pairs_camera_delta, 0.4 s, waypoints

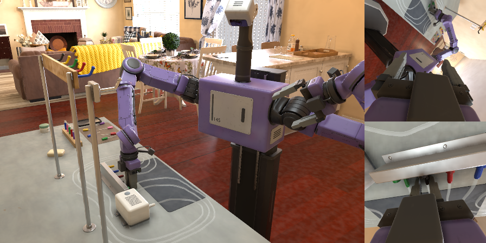R -204 255 1216, 0 94 35, -56 -29 77, 24. L 302 -34 869, -63 32 71, -59 -79 -17, 94. Base. Camera 674, 0 -94 -35

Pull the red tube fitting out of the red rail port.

R: position x=+1 y=+0 z=+1 rotation rx=-0.1 ry=+0.0 rz=+0.0 | L: position x=+1 y=-1 z=+1 | base forward=+0 left=+0 turn_left=+0.0
